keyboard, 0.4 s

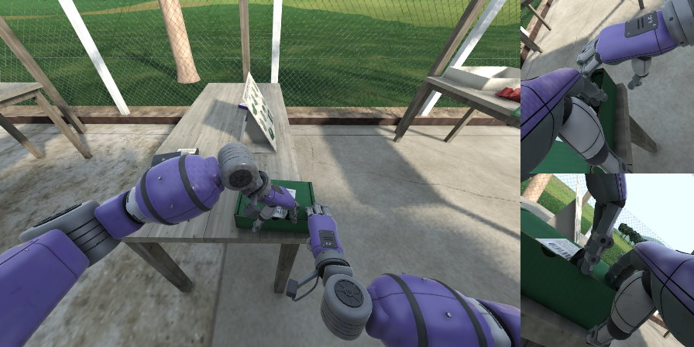R 141 449 259, 6 81 58, 7 -58 81, 73, tips 15 2 124, 21 91 125, 4 89 125, -12 92 121. L 41 415 249, -9 99 -11, -92 -13 -37, 96, tips 15 12 123, 21 -104 125, 5 -104 125, -12 -106 122. Base. Head 0 43. Camera 1291, 0 68 73, 100 0 0

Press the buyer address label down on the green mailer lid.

R> d21 r25 w6 index 0 1 0 middle 1 4 0 L> a25 r39 w1 middle -1 -9 -1
